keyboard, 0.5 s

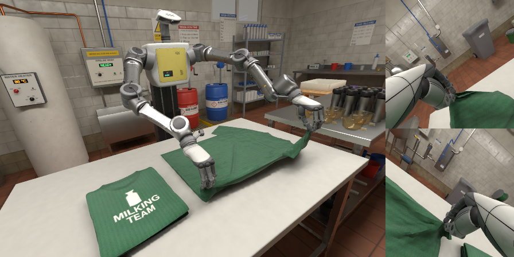R 28 412 496, 12 97 -21, 49 -25 -83, 0, tips 18 45 133, 25 59 135, 7 57 135, -11 53 131. L 491 310 689, 13 97 -20, -50 24 83, 0, tips 18 -46 133, 25 -61 135, 7 -59 136, -11 -55 131. Base. Camera 1308, -3 37 93, 100 7 0

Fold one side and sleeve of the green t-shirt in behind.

R> a10 r3 w18 k1 l1 L> a22 r1 w43 i1
